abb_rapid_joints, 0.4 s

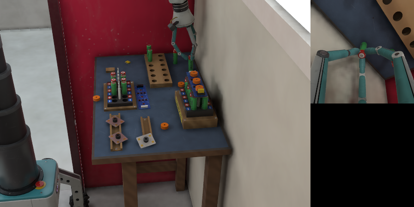R joints 71 -17 -95 28 71 -66 -58, 726 131 64, 21 0 -98, -32 95 -7, 14, tips 0 -13 199, 11 6 200, -12 7 199. Torso joints 455. Camera 410 -1320 804, 10 83 -55, 99 -12 -1
MoveAbsJ [70.9,-17.1,-95.4,28.2,70.7,-65.8,-58.0], vmax, fine, tool0;
g_MoveTo 13.8;
Set_thumb [0.0,-13.4,198.7];
Set_index [10.8,6.3,199.6];
Set_middle [-12.2,7.0,199.0];
Set_torso [455.1];

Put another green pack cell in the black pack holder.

MoveAbsJ [77.4,-4.6,-94.0,55.2,69.9,-74.7,-45.1], vmax, fine, tool0;
g_MoveTo 0.0;
Set_thumb [0.0,-6.0,196.0];
Set_index [0.6,-0.1,195.9];
Set_middle [-2.2,0.9,195.1];
